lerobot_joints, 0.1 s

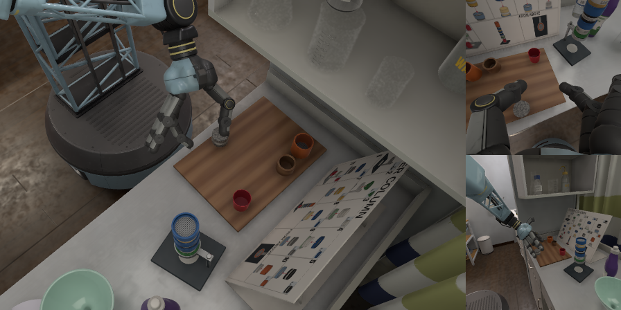R joints 64 70 67 141 39 -76 27, 631 -123 131, 64 -30 -70, -42 -91 1, 63, tips 0 -44 176, 30 125 157, 0 42 178, -30 125 157. Torso joints 498. Camera 968 -471 909, -28 39 -87, 74 67 6
{"j1.pos": 64.2, "j2.pos": 70.1, "j3.pos": 66.9, "j4.pos": 141.2, "j5.pos": 38.8, "j6.pos": -75.5, "j7.pos": 27.0, "grip.pos": 42, "thumb_x.pos": 0.0, "thumb_y.pos": -44.4, "thumb_z.pos": 175.6, "index_x.pos": 30.3, "index_y.pos": 124.6, "index_z.pos": 157.0, "middle_x.pos": 0.0, "middle_y.pos": 42.1, "middle_z.pos": 178.1, "ring_x.pos": -30.3, "ring_y.pos": 124.5, "ring_z.pos": 157.2, "t1.pos": 498.4}

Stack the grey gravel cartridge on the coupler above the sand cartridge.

{"j1.pos": 57.3, "j2.pos": 74.5, "j3.pos": 64.4, "j4.pos": 142.6, "j5.pos": 36.8, "j6.pos": -85.4, "j7.pos": 33.9, "grip.pos": 42, "thumb_x.pos": 0.0, "thumb_y.pos": -45.0, "thumb_z.pos": 175.7, "index_x.pos": 30.3, "index_y.pos": 124.8, "index_z.pos": 157.4, "middle_x.pos": 0.0, "middle_y.pos": 42.4, "middle_z.pos": 178.2, "ring_x.pos": -30.3, "ring_y.pos": 124.2, "ring_z.pos": 157.9, "t1.pos": 500.8}
